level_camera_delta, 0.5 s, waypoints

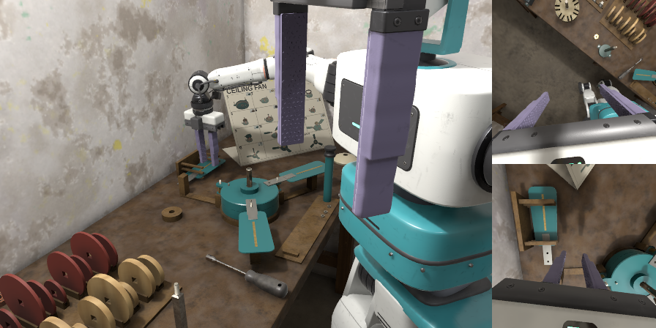R -137 528 1205, 4 100 3, 80 -2 -60, 40. L 60 133 302, 0 100 0, -30 0 95, 128. Base. Camera 626, -1 41 91, 100 3 0

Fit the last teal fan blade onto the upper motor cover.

R422535541496485504500 L500500500500500500500 B500500500
